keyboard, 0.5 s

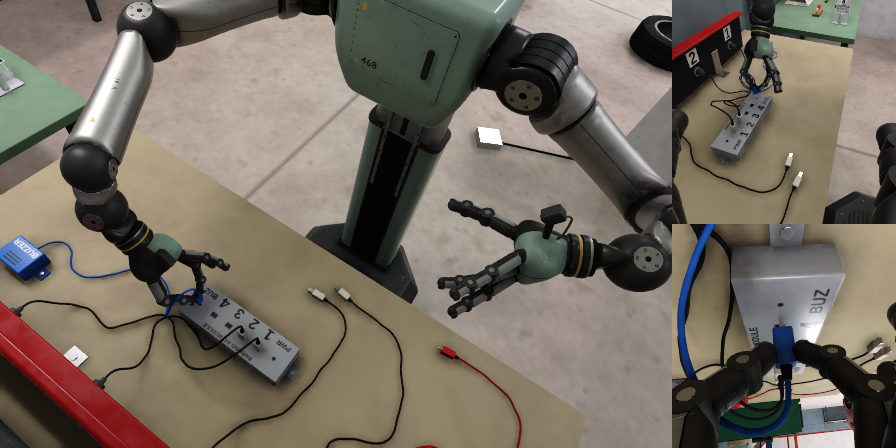R -191 770 358, 53 82 -23, 46 -5 88, 8, tips 0 -13 144, 23 75 146, 0 13 146, -23 75 146. L 234 495 333, -93 28 25, 27 4 96, 126, tips 0 76 145, 23 -103 129, 0 -74 147, -23 -103 129. Base. Camera 853, 10 81 58, 99 -12 0

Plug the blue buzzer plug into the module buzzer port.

R> f4 w1 x8 index 0 2 -1 ring 0 1 -1
